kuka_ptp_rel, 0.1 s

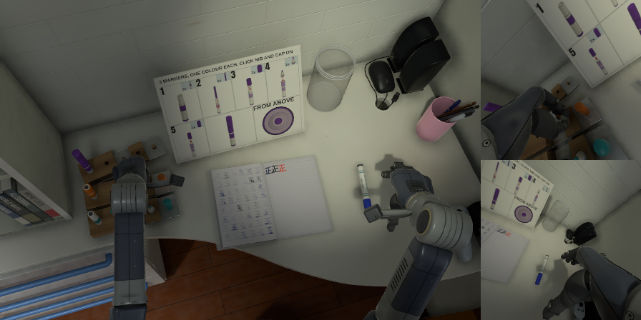R joints -57 34 52 118 -27 -98 -13, 458 -129 206, 0 0 -100, 100 0 0, 96, tips 15 -12 123, 21 106 124, 4 106 125, -13 107 122, -28 104 102. L joints 74 36 -66 82 24 -60 14, 518 435 44, 0 0 -100, -94 -35 0, 4, tips 14 -36 124, 25 -53 126, 6 -56 125, -10 -41 59, -22 -40 53. Torso joints 580. Base. Camera 137 178 1132, 39 1 -92, 7 -100 1

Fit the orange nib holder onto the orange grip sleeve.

L: PTP_REL {A1 0.36, A2 1.51, A3 1.07, A4 1.24, A5 1.60, A6 -2.19, A7 -0.67}
L: GRIP(0.0)
